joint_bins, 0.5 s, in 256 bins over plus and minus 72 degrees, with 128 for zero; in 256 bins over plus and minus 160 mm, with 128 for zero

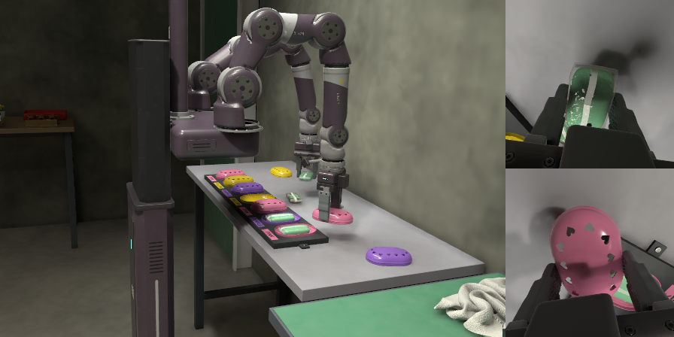R joints 9 22 56 100 -6 1 46, 326 -234 79, 1 0 -100, -77 -64 0, 73. L joints 0 55 10 100 -1 15 55, 455 187 77, 0 0 -100, 81 -58 0, 49. Torso joints 804. Base. Camera -335 -1418 520, 33 92 -23, 94 -33 3

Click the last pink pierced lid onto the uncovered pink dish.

122 111 148 142 141 112 63 189 117 112 144 157 137 100 91 123 125 128 128 128
